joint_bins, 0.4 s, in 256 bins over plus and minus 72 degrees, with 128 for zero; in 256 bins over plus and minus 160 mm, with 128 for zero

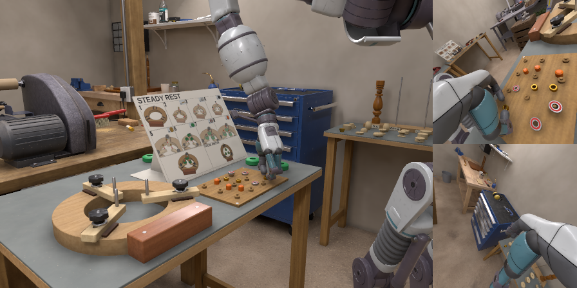R joints 113 22 -60 113 67 -115 78, 599 53 573, 0 0 -100, 100 0 0, 119, tips 21 -14 152, 30 130 154, 6 130 155. L joints -40 128 -24 135 94 -27 -132, 107 452 15, 1 0 -100, 98 18 1, 14, tips 24 -34 133, 26 -82 136, 8 -54 93. Torso joints 516. Base. Camera -887 663 373, 97 -5 -24, -5 -100 0

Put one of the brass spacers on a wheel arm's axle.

128 128 128 128 128 128 128 255 128 128 128 128 128 128 128 128 128 126 128 129 127 128 129 128 29 128 128 128 128 128 128 128 128 128 129 128 128 128
